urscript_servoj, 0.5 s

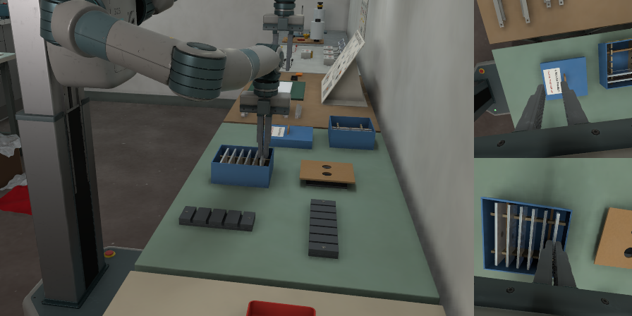R joints 81 33 -91 110 -100 86 -12, 551 -124 74, 0 0 -100, 100 -1 0, 4. L joints 120 44 -120 110 -72 75 -31, 566 248 238, 0 -1 -100, 100 0 0, 30. Torso joints 708. Base. Camera 665 -1353 557, -14 92 -38, 99 16 2
servoj([1.4073, 0.5759, -1.5966, 1.9185, -1.7405, 1.5056, -0.2098]) # right
rq_move(248) # right
servoj([2.0906, 0.7623, -2.0876, 1.9235, -1.2633, 1.3141, -0.5445]) # left
rq_move(195) # left
set_torso([0.708])
set_base([0.000, 0.000, 0.0000])

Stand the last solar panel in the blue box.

servoj([1.3858, 0.5737, -1.6069, 1.9090, -1.7656, 1.4898, -0.2142]) # right
rq_move(255) # right
set_base([0.000, 0.000, 0.0002])
